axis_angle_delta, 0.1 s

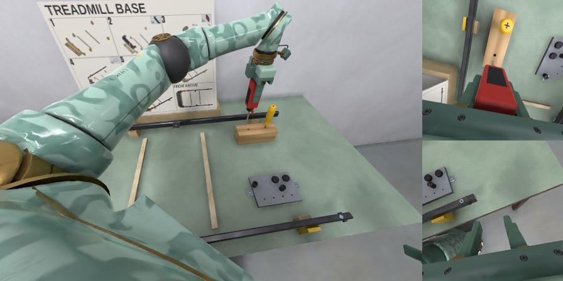R 405 -355 153, 43 25 -87, 51 -86 1, 40. L 631 156 253, 0 1 -100, -75 -66 -1, 42. Base. Head 32 50. Camera 147 40 551, 54 34 -77, 53 -85 0

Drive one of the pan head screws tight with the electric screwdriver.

right position: -0.1 0.0 0.0
left position: -2.6 3.8 2.1; rotation: -0.35 -0.16 0.92 1.3; gripper: 3.2
base: 0.0 0.0 0.0
head: -0.1 0.0
